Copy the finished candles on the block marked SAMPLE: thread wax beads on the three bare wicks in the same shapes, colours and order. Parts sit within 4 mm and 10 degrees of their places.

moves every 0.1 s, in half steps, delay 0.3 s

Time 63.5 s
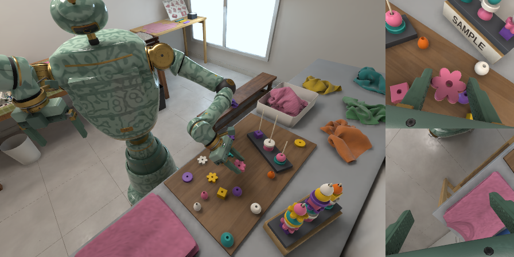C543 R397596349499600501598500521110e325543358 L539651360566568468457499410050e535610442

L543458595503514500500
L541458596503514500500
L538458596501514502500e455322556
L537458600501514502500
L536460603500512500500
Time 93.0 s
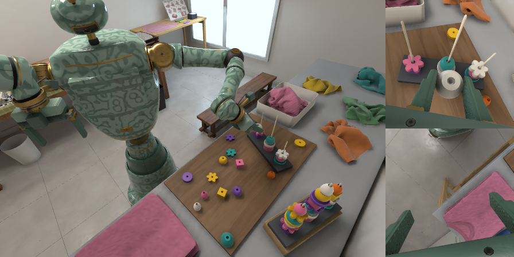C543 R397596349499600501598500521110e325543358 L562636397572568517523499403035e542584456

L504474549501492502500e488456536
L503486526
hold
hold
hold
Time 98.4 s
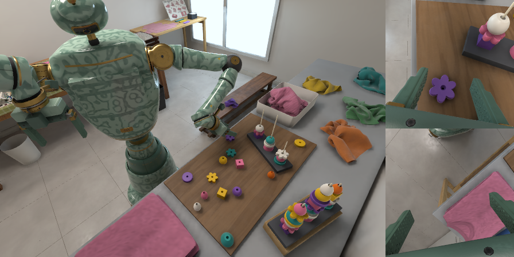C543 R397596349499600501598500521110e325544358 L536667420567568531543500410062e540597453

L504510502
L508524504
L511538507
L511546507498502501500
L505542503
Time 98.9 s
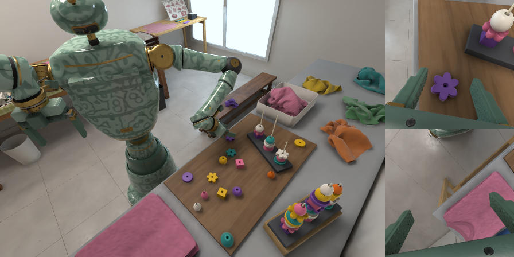C543 R397596349499600501598500521110e325544358 L537670420566568532543500410062e540598453

L501530502
L498518501
L498510501500500500500
hold
hold
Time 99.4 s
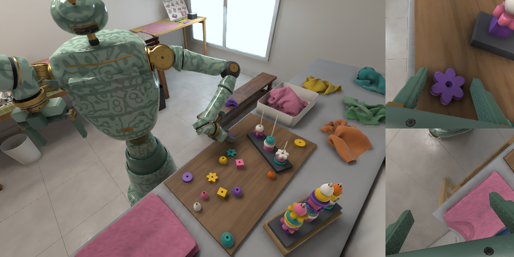C543 R397596349499600501598500521110e325544358 L539679421566568531542500409062e539602453

L499498498500500500472
hold
hold
hold
hold
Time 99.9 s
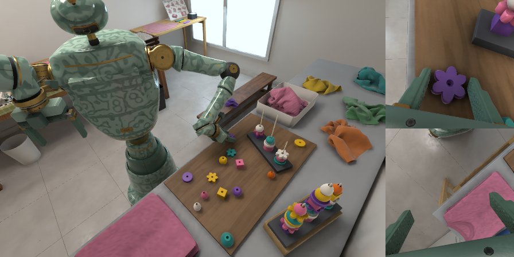C543 R397596349499600501598500521110e325544358 L538680421566568531542500409043e538603452

hold
L507466496500506500500
L515430490500512500500
L530414477500520500500
L546412467500524500500
L556412461500528500500
L556412458500530500500
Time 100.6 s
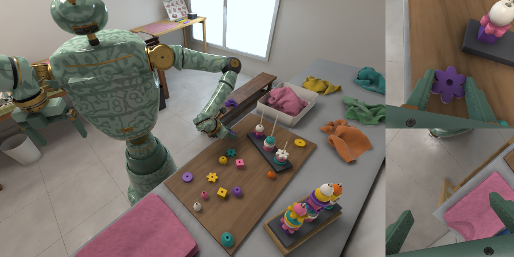C543 R397596349499600501598500521110e325544358 L542668418569568525534500406043e541594455

L555414459499530498500
L553410461499530498500
L550408463500530500500
L549408465500530500500e485440541
L547410469499530498500e482448547
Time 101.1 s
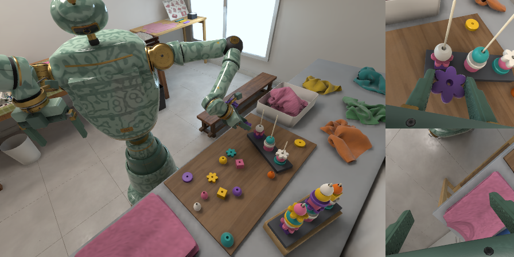C543 R397596349499600501598500521110e325544358 L557645407573568506508500400043e541574464

L542420473499528498500
L532438479500524500500
L521456485500516500500
L510478494499508498500
L503492497
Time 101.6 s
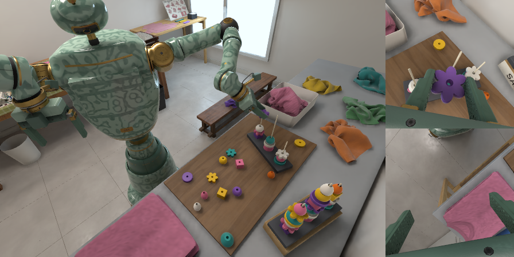C543 R397596349499600501598500521110e325544358 L568623399572568487483500402043e537562474

L500498500
hold
L503500500
L516500497
L532500494
L542502491
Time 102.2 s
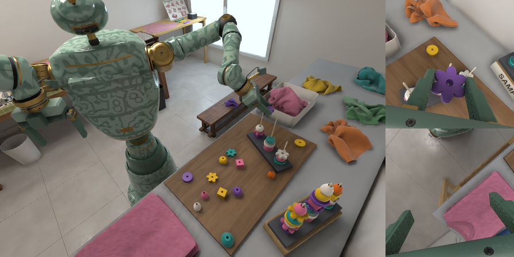C543 R397596349499600501598500521110e325544358 L570621397572568484479499402043e536560475

L542502491
L530504493
L516506497
L506510500
L500514500
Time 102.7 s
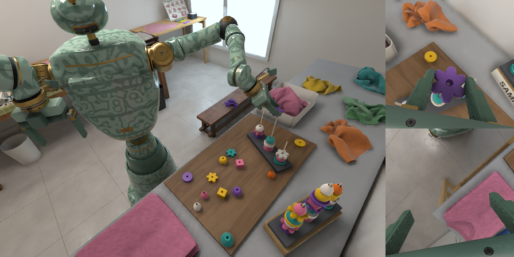C543 R397596349499600501598500521110e325544358 L579622395572568484479499402043e537562473

L498522501
L500530500
L500542500
L498554501
L497568500
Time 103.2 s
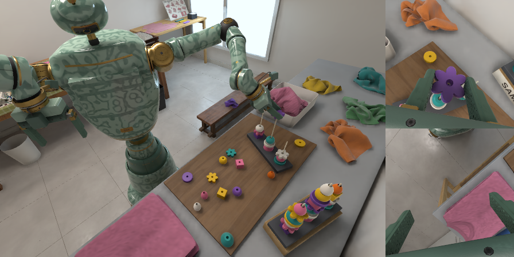C543 R397596349499600501598500521110e325544358 L580627395572568484479499402043e538564472

L497578500
L497586500
L496582501
L497564503
L498546501
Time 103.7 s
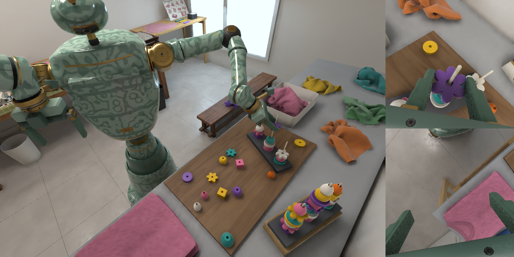C543 R397596349499600501598500521110e325544358 L580646395572568484479499402043e540572466

L497526500
L498512501
L497504503
hold
hold
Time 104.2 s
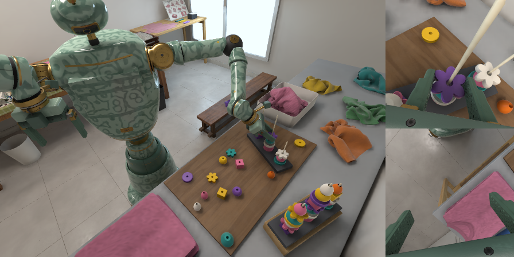C543 R397596349499600501598500521110e325544358 L580657395572568484479499402043e541577463

L500498500500500500500
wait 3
L498500501500500500513
hold
hold
L500498500
L491492502
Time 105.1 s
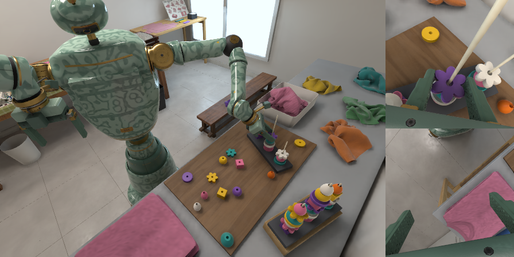C543 R397596349499600501598500521110e325544358 L580657395572568484479499402056e541577463

L474474506
L454466502501502502500
L441476482500504500500
L433494460500508500491
L427508441500510500500
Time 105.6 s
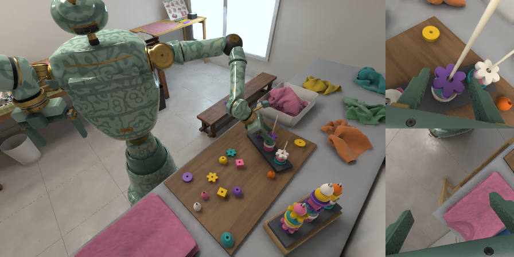C543 R397596349499600501598500521110e325543358 L576654396572568484479499402056e541575464

L424514431500512500500
L421516425500512500500
L421518425500512500500
L423518426499512498500
L423520426499512498500
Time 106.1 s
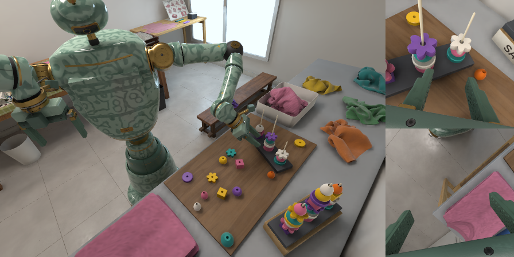C543 R397596349499600501598500521110e325543358 L557654382570568478471499404047e542589455

L426520427500512500500
L426520427500512500500e469558429
L424520425500512500500
L426520427498512501500
L428522433498512501500
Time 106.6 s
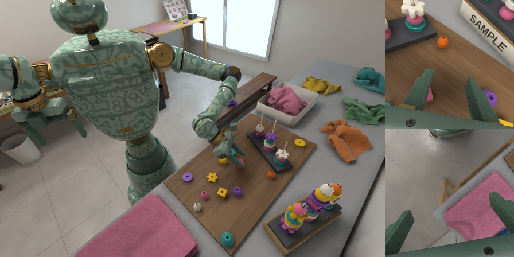C543 R397596349499600501598500521110e325543358 L536660363567568471460500408047e536607437

L438518442499510498500
L454514455499508498500
L473510471498506501500
L488504489
hold
